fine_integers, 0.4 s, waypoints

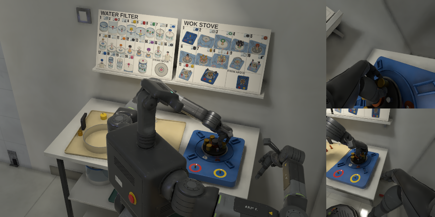R 478 -137 200, -35 36 -86, 83 55 -11, 96, tips 15 -12 123, 21 106 124, 4 106 125, -13 107 122, -28 104 102. L 555 159 100, 1 6 -100, -99 -12 -1, 13, tips 15 -27 124, 16 -66 125, 7 -45 63, -10 -43 56, -22 -42 51. Base. Camera -543 -887 1309, 48 68 -56, 82 -57 0
47849,-13733,19958,-12731,-22991,-1978,9600,1495,-1203,12307,2109,10565,12424,397,10633,12532,-1253,10669,12163,-2813,10436,10223,55538,15897,10036,-23151,20477,572,1296,1491,-2748,12400,1560,-6602,12545,689,-4486,6303,-992,-4258,5586,-2179,-4175,5115,0,0,0

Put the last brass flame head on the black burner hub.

47837,-13736,19980,-12738,-23001,-1971,9600,1492,-1200,12307,2112,10562,12425,393,10631,12533,-1256,10666,12164,-2815,10434,10224,54711,16755,13079,-23153,20472,563,2228,1483,-2115,12400,1577,-7274,12545,688,-4488,6922,-989,-4055,6203,-2179,-4075,5516,2,0,-1
